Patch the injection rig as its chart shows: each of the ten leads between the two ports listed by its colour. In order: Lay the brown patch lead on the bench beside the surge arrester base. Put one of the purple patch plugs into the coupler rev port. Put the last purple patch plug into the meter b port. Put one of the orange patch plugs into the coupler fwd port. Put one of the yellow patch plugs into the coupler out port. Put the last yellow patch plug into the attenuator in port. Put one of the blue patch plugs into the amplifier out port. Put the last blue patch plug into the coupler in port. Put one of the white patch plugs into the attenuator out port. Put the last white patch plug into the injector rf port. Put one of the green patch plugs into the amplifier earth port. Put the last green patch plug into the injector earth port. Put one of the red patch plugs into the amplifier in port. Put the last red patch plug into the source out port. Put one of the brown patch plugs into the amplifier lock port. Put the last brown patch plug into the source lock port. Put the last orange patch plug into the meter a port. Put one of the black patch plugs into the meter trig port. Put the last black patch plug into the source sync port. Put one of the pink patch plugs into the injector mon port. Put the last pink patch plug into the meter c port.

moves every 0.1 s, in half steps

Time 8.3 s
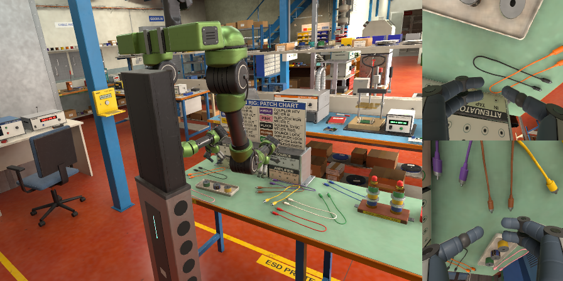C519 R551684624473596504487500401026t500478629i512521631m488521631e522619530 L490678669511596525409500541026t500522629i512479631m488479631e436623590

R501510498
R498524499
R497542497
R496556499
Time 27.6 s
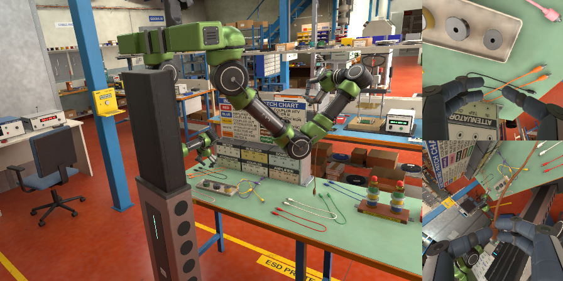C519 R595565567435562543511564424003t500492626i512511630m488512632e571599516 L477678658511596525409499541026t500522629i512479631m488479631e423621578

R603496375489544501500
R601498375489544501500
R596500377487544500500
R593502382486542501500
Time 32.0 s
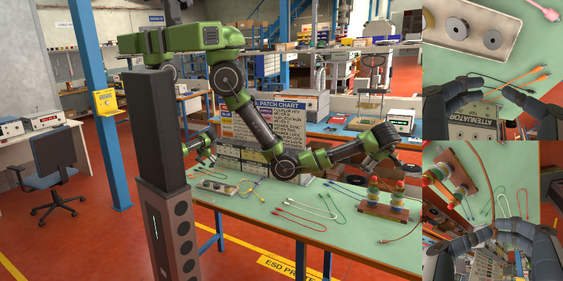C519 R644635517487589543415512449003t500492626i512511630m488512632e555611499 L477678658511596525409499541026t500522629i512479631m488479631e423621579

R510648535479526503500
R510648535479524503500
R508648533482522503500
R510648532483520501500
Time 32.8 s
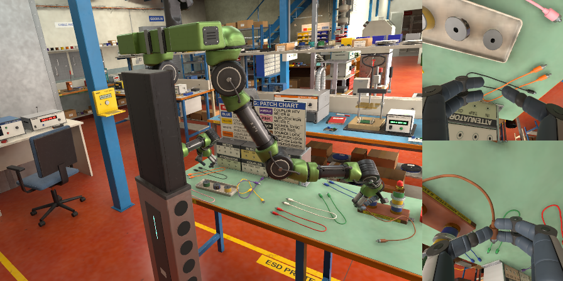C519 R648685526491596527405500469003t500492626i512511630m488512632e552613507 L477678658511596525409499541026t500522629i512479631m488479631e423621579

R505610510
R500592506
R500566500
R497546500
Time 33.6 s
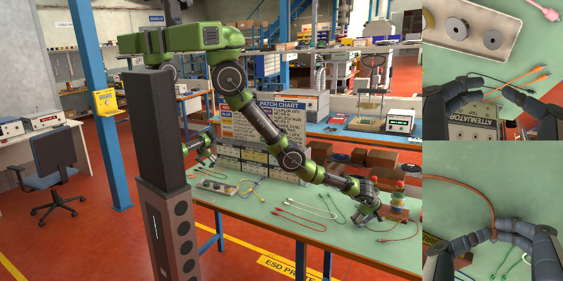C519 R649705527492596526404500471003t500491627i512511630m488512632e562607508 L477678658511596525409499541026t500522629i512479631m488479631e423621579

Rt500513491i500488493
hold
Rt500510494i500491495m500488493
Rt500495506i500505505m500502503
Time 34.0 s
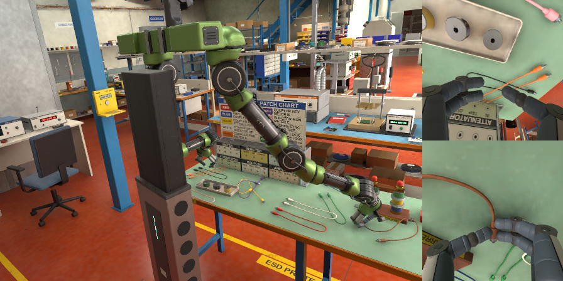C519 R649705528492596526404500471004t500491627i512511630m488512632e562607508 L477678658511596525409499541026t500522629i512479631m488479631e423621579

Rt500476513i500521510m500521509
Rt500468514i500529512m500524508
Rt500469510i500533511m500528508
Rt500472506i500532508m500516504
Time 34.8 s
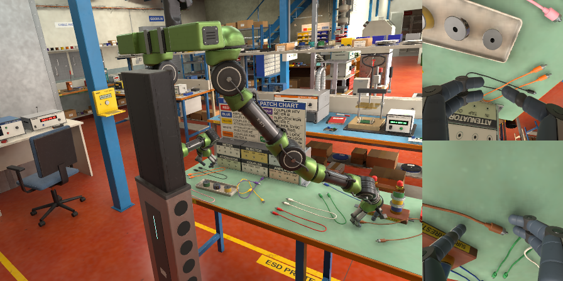C519 R651702528492596525404500471074t500446642i512534640m488541643e563606508 L477678658511596525409499541026t500522629i512479631m488479631e423621579

Rt500509500i500532503
R480518499t500511500i500532503
R480518499i500530502
R482516500i500526501
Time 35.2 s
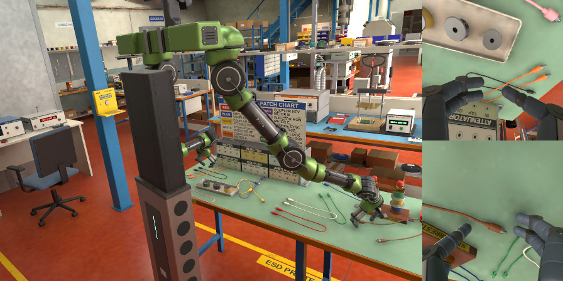C519 R651702528492596525404499471071t500456642i512547642m488541643e563606508 L477678658511596525409500541026t500522629i512479631m488479631e423621579

R483512499t500502500i500522501
R484508500i500517501
R484502500i500510501
R487496500i500503501
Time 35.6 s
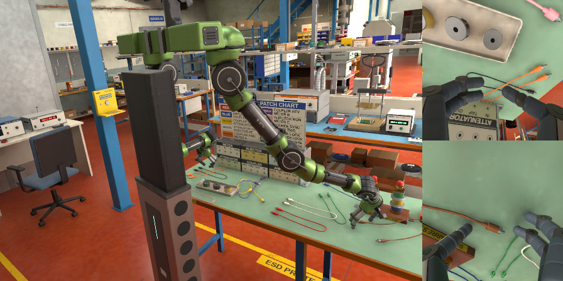C519 R649702527491596525404498471076t500458642i512560643m488541643e562607508 L477678658511596525409499541026t500522629i512479631m488479631e423621579

R490490499i500497501
R494484500503500497500i500492501
R497476500i500487500
R499472502i500485499
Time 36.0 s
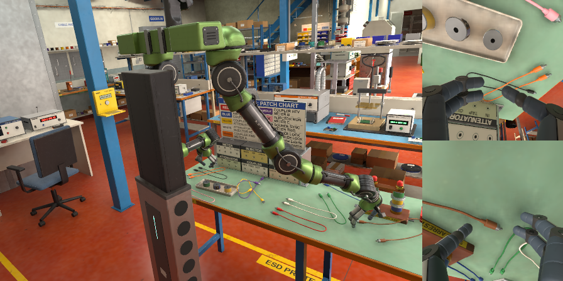C519 R649700527492596526404500471072t500458642i512551644m488541643e558609508 L477678658511596525409499541026t500522629i512479631m488479631e423621579

R497468500i500488499
R497464500i500492499 L497500500
R498458499
R498458499
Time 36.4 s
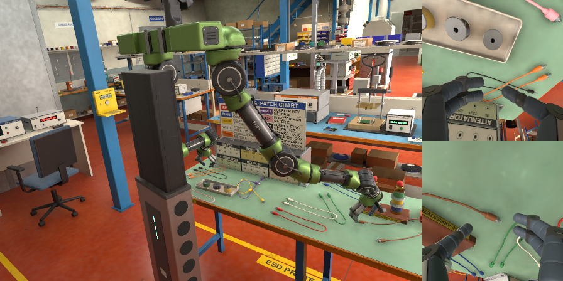C519 R649694528492596526404500471067t500458642i512542643m488541643e555611508 L477678658511596525409499541026t500522629i512479631m488479631e423621579

R497460500
R497464500
R497470500
R497480500
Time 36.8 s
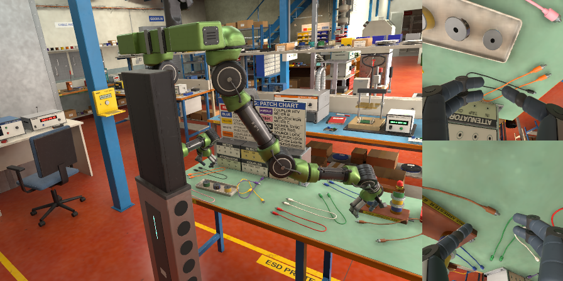C519 R649689528492596526404500471067t500458642i512541643m488541643e553612508 L477678658511596525409499541026t500522629i512479631m488479631e423621579

R497488500
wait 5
R498498499
hold
hold
R497496500498494499500t500509489i500491489m500491489
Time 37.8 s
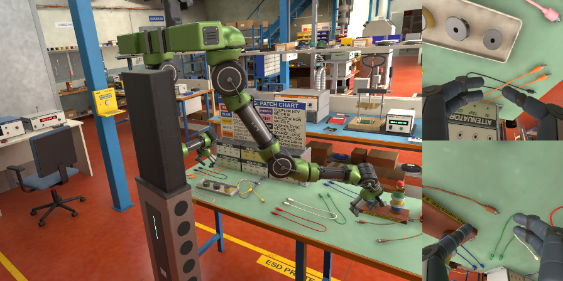C519 R649688527492596526404500471067t500458642i512541643m488541643e553612508 L477678658511596525409499541026t500522629i512479631m488479631e423621579

R496494502496488499500t500512488i500488488m500488488
R493492502491476498500t500511489i500489489m500489489
R492490504487466497500t500510495i500490495m500490495
R490486505483452496500t500509499i500491499m500491499
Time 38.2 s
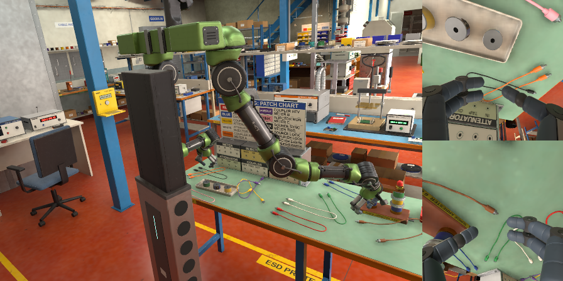C519 R648687528490597522408499461041t500470630i512528631m488528631e553612508 L477678658511596525409499541026t500522629i512479631m488479631e423621579

R489482507478442495500t500507497i500495498m500495498
R488478508477432493500t500503500i500498500m500498500
R485478508475424492500t500506497i500495498m500495498
R485478508475420492500t500513494i500490497m500490497
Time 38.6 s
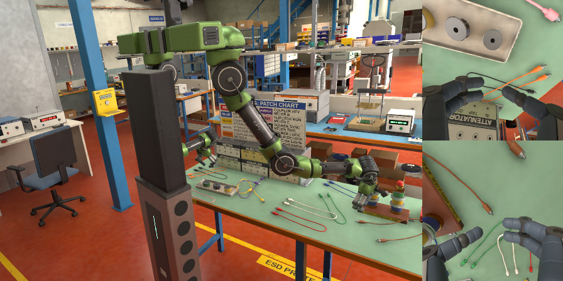C519 R647684528489599505427495432028t500477628i512522630m488523630e555611510 L477678658511596525409499541026t500522629i512479631m488479631e423621579

R484478507474420494500t500502500i500499500m500499500
R484478507474420494500t500496503i500502502m500502502
R485478505474420494500
R486478507475420495500
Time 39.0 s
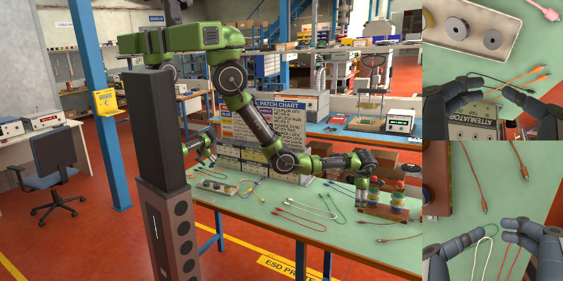C519 R645681529495599486464486408024t500479629i512520630m488521630e556611512 L477678658511596525409499541026t500522629i512479631m488479631e423621579

R485480505475420495500
R484480507475420495500
R484480507477418493500
R485480505475418495500
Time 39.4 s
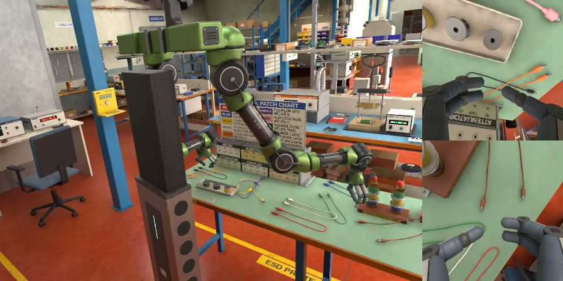C519 R643678530508596473507473404026t500478630i512521631m488521631e554611515 L477678658511596525409499541026t500522629i512479631m488479631e423621579

R483480504475418495500
R486480504475420495500
R485480505477420496500
R486480504477420496500
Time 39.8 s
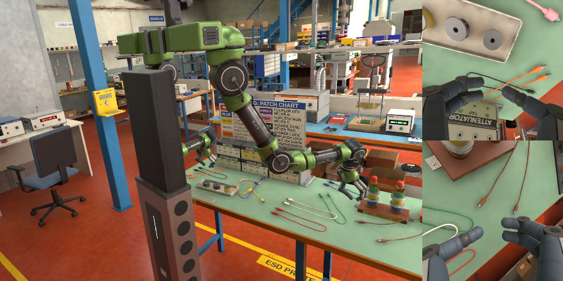C519 R641675530525591468547460422027t500478630i512521631m488521631e551613517 L477678658511596525409499541026t500522629i512479631m488479631e423621579

R483480504476420498500
R485480503474420496500
R485480503474420496500
R486478504476418498500
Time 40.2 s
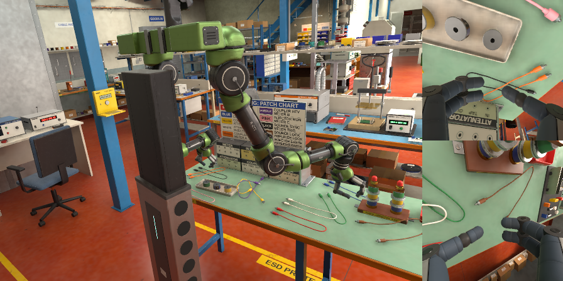C519 R639672531541586471575450457027t500478630i512521631m488521631e546615517 L477678658511596525409499541026t500522629i512479631m488479631e423621579

R486476504476418498500
R485476505477418499500
R485476503476420501500
R485474503476420501500
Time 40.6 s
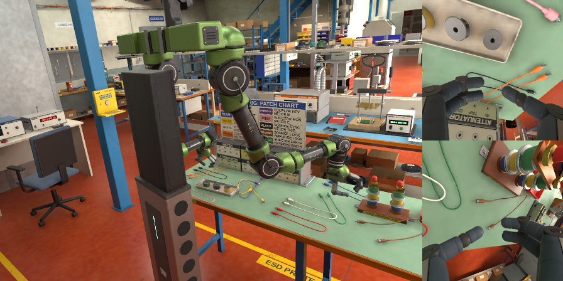C519 R638668532553583482584446501027t500478630i512521631m488521631e540617517 L477678658511596525409499541026t500522629i512479631m488479631e423621579

R483472504475420502500
R483468504475420502500
R482466506473420504500
R480462504474420506500
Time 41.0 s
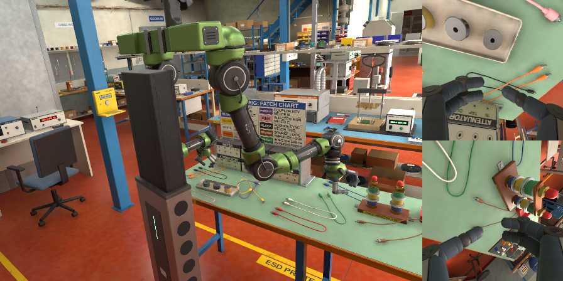C519 R636663533557582495574451545027t500478630i512521631m488521631e535619516 L477678658511596525409499541026t500522629i512479631m488479631e423621579

R479458506472420511500
R479456506471420512500
R481454507471420512500
R481454507471422512500
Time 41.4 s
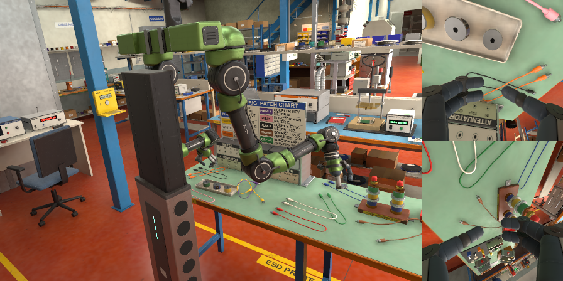C519 R632657534552585507548464580027t500478630i512521631m488521631e532620516 L477678658511596525409499541026t500522629i512479631m488479631e423621579

R479452506470422514500
R478452507470422514500
R478452507470422514500
R479454509470426514500
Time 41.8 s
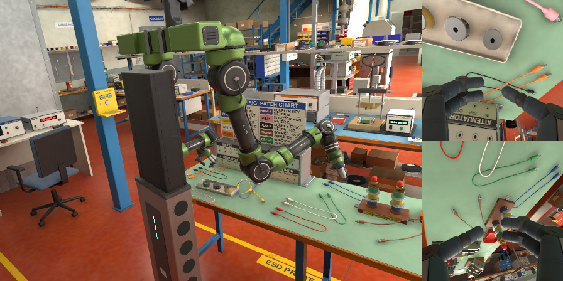C519 R629649536540591513510481598027t500478630i512521631m488521631e531620516 L477678658511596525409499541026t500522629i512479631m488479631e423621579

R479456509471430512500
R481462507474440512500
R485468505479450509500
R489476504484462507500
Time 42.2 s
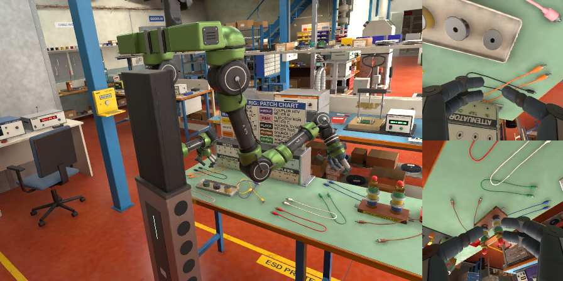C519 R626643537529595512475496597027t500478630i512521631m488521631e531620517 L477678658511596525409499541026t500522629i512479631m488479631e423621579

R492484501489474504500
R494490500493484502500
hold
hold
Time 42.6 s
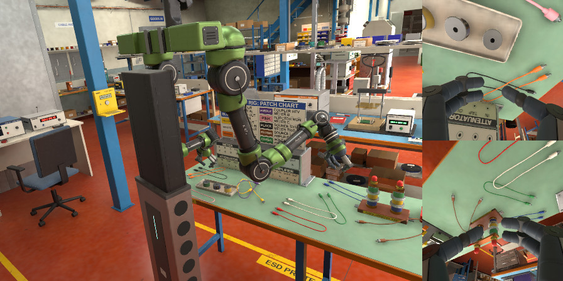C519 R625641538526596510463500593027t500478630i512521631m488521631e531620517 L477678658511596525409499541026t500522629i512479631m488479631e423621579

hold
hold
B500502503
B500509513
B499519528
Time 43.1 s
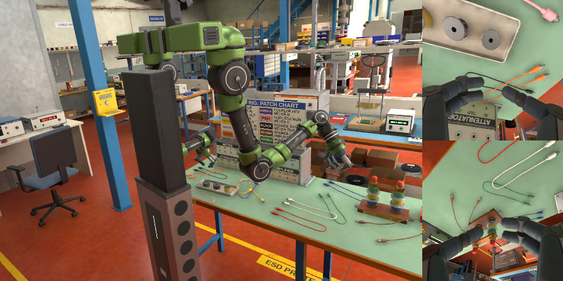C519 R625641540525596511462500592027t500478630i512521631m488521631e530620519 L475678658510596525408499540026t500522629i512479631m488479631e422621579

B498530543
B497539555
B497546565
B496551572
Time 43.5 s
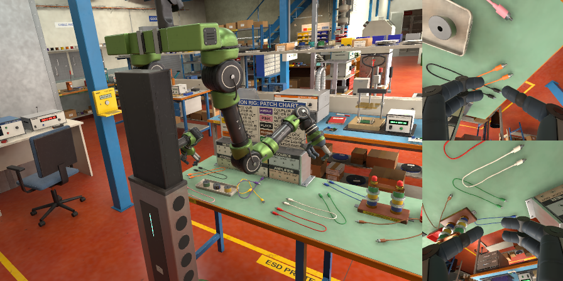C519 R612641576524596514449500586027t500478630i512521631m488521631e521620540 L446678670506596526403499526026t500522629i512479631m488479631e406621583

B495553576
B495554577
B495551574
B496547568
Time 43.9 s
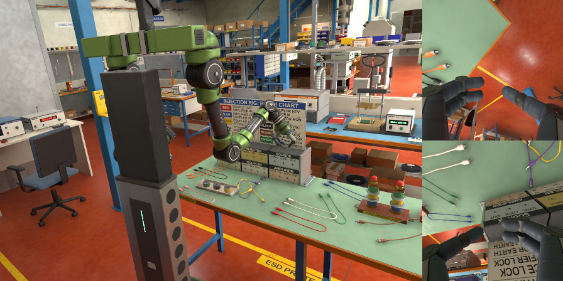C519 R583641623520596519431500573027t500478630i512521631m488521631e503620568 L401678679501596527400500505026t500522629i512479631m488479631e380621585

B496541560
B498534549
B499524535
B500513520
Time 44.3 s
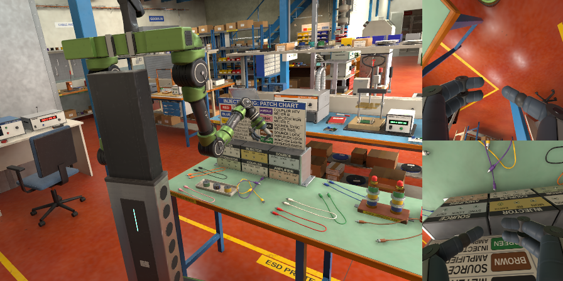C519 R558640650518596521422501562027t500478630i512521631m488521631e488620585 L369679680497596527401500490026t500522629i512479631m488479631e363621584

hold
hold
hold
hold
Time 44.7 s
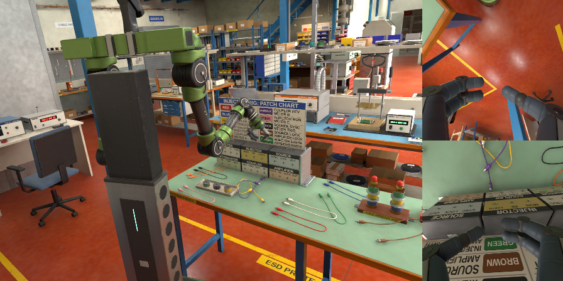C519 R558641652517596522421500561027t500478630i512521631m488521631e486620586 L369678679496596527401499489026t500522629i512479631m488479631e362621584

hold
hold
R493504498
R496516495
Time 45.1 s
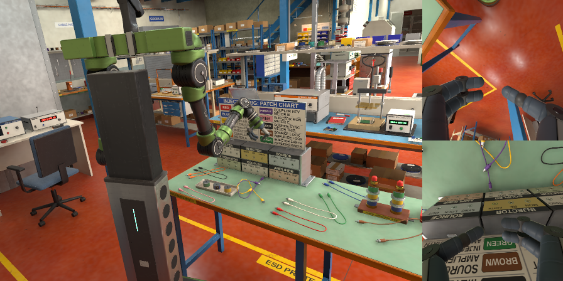C519 R556641652517596522421500561027t500478630i512521631m488521631e486620586 L368678679496596527401500489026t500522629i512479631m488479631e362621584

R497536492
R495552491
R490574489
R487592487
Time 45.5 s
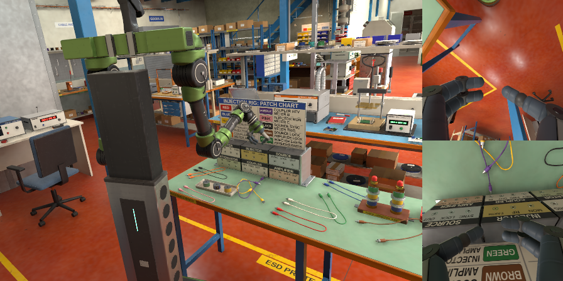C519 R556648651517596522421500561027t500478630i512521631m488521631e484621583 L368678679496596527401499489026t500522629i512479631m488479631e362621584

R488612489
R489628493
R496638499
R499640504
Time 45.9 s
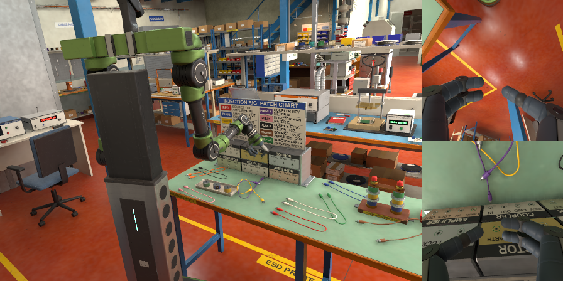C519 R554668650517596522421500561027t500478630i512521631m488521631e481622579 L368678679496596527401499489026t500522629i512479631m488479631e362621584

R506630511
R510616516
R509598514
R505578509
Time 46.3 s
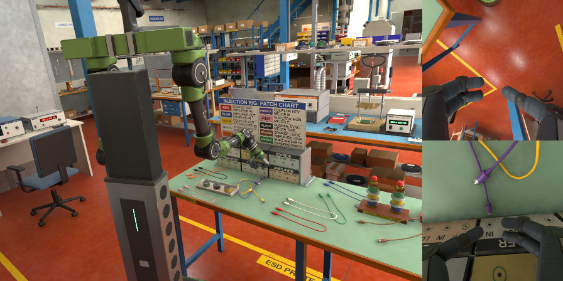C519 R556689652517596522421500561027t500478630i512521631m488521631e483621581 L368678679496596527401499489026t500522629i512479631m488479631e362621584

R501556504
R499538498
R499520498
hold
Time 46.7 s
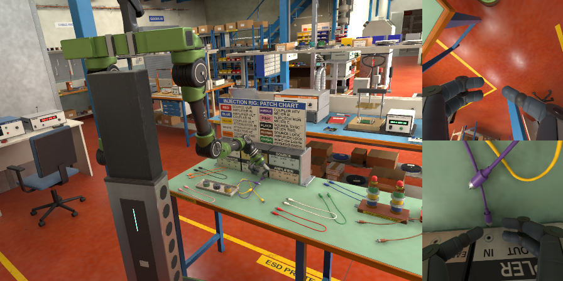C519 R556697653517596522421500561027t500478630i512521631m488521631e484621583 L368678679496596527401499489026t500522629i512479631m488479631e362621584

hold
hold
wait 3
R501498497
hold
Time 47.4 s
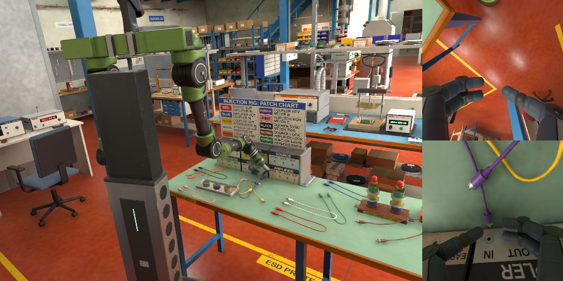C519 R556697653517596522421500561027t500478630i512521631m488521631e484621583 L368678679496596527401499489026t500522629i512479631m488479631e362621584

hold
hold
R503510497500498500500
R504520494500496500500
R508534493500494500500
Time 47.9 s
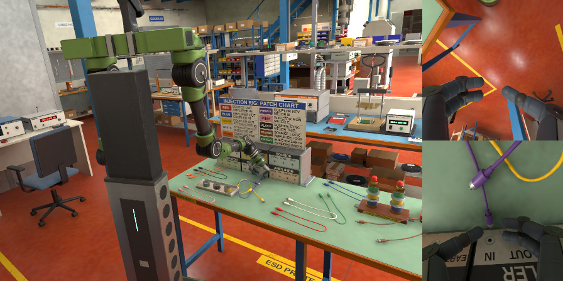C519 R557698653517596522420500560027t500478630i512521631m488521631e485621584 L368678679496596527401499489026t500522629i512479631m488479631e362621584

R506540492
R504538494500496500500
R501528496
R501516497
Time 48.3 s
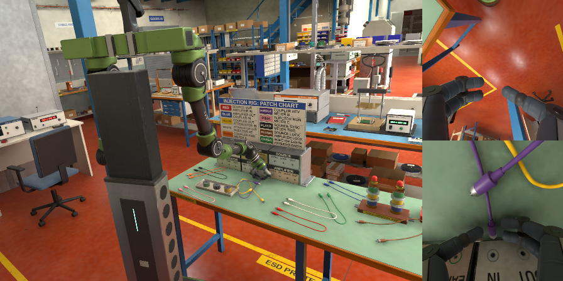C519 R558704652516596522419500558027t500478630i512521631m488521631e486620585 L368678679496596527401499489026t500522629i512479631m488479631e362621584

hold
R499502498
hold
hold
R499502498t500505500i500496501m500495500
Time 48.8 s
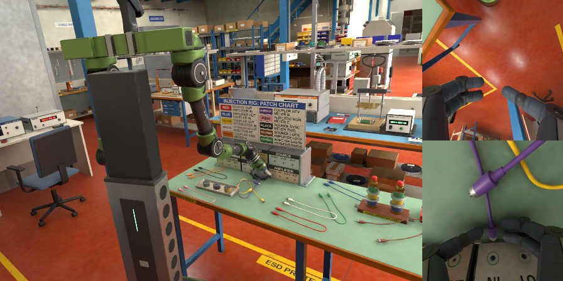C519 R558705652516596522419500558026t500478630i512521630m488521631e486620585 L368678679496596527401499489026t500522629i512479631m488479631e362621584

R499504498
Rt500505500i500496501m500495500
Rt500505500i500496501m500495500
Rt500505500i500496501m500495500
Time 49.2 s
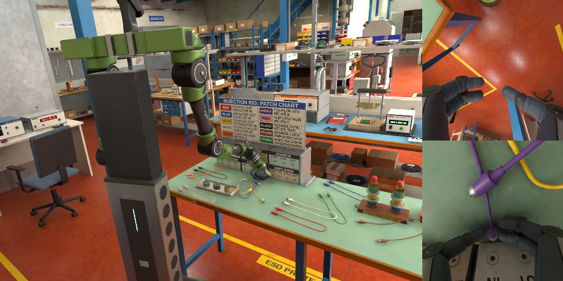C519 R558705652516596522419500558016t500483630i512517630m488516631e487620585 L368678679496596527401499489026t500522629i512479631m488479631e362621584

Rt500505500i500496501m500495500
Rt500505500i500496501m500495500
Rt500499500i500496501m500499500
Rt500499500i500496501m500500499
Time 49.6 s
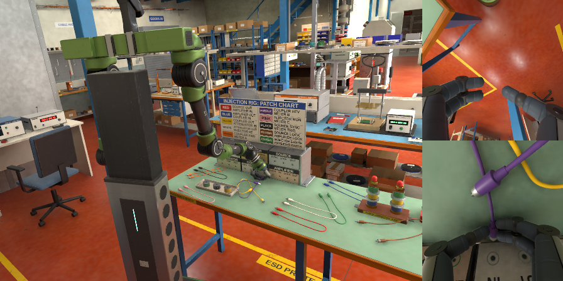C519 R558705652516596522419500558008t500487630i512513630m488512631e487620585 L368678679496596527401499489026t500522629i512479631m488479631e362621584

Rt500504498i500499500m500496498
hold
hold
Rt500505497
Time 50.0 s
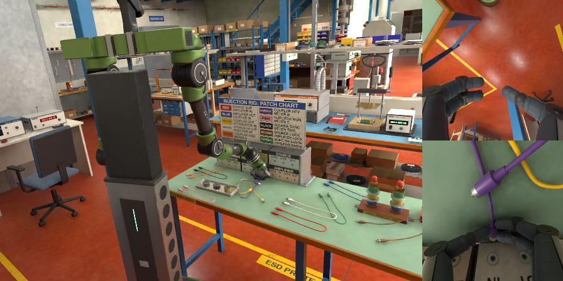C519 R558705652516596522419500558008t500488629i512512630m488512631e487620586 L368678679496596527401499489026t500522629i512479631m488479631e362621584

Rt500505497i500498499m500495498
Rt500506497
hold
Rt500506497i500497499m500494497
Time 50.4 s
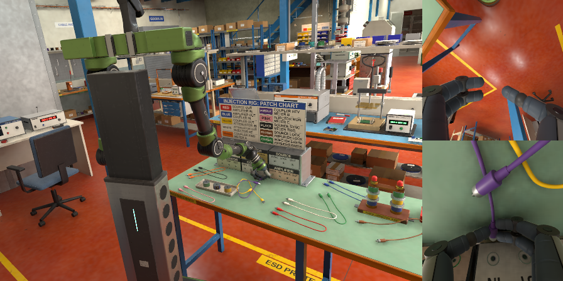C519 R558705652516596522419500558007t500488629i512512629m488512631e487620586 L368678679496596527401499489026t500522629i512479631m488479631e362621584

hold
Rt500506497i500495498m500493496
hold
R499498498t500507496m500492495
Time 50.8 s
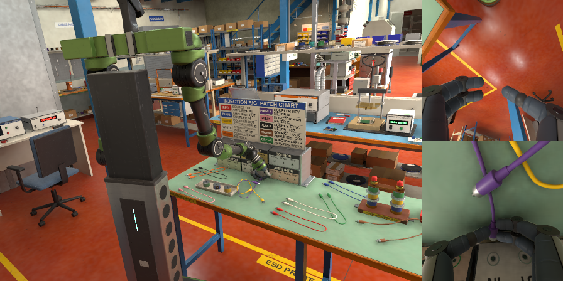C519 R558705652516596522419500558007t500489628i512512629m488512631e487620586 L368678679496596527401499489026t500522629i512479631m488479631e362621584

hold
Rt500508496i500494498m500491495
hold
Rt500505498i500496498m500494497
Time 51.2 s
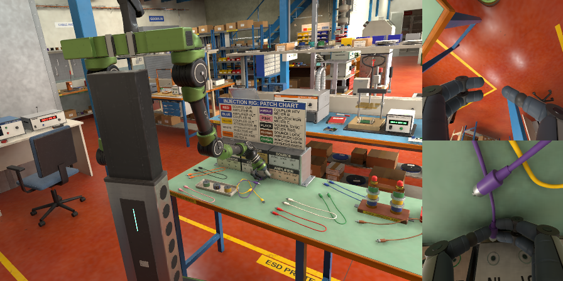C519 R558705652516596522419500558006t500489628i512513630m488512631e487620585 L368678679496596527401499489026t500522629i512479631m488479631e362621584

Rt500501500i500499500m500499500
Rt500498500i500501500m500501500
Rt500497500i500503500m500503500
Rt500496499i500504499m500504499
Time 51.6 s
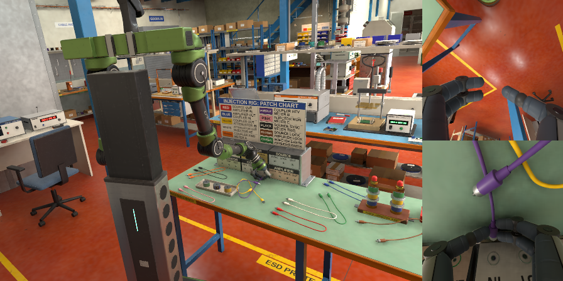C519 R558705652516596522419500558009t500487629i512513630m488513631e487620585 L368678679496596527401499489026t500522629i512479631m488479631e362621584

Rt500495500i500506500m500506500
Rt500495501i500506501m500504500
Rt500496501
hold
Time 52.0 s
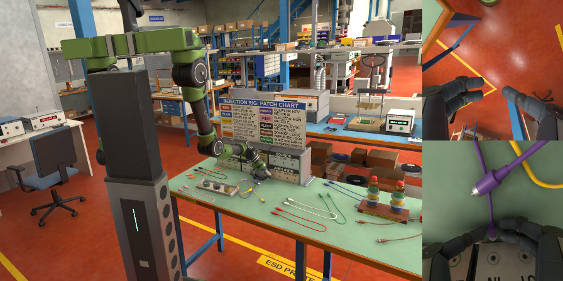C519 R558705652516596522419500558019t500482629i512518629m488518631e487620585 L368678679496596527401499489026t500522629i512479631m488479631e362621584

Ri500503501
R499502498
R499504498i500503502
R499508496m500500499
hold
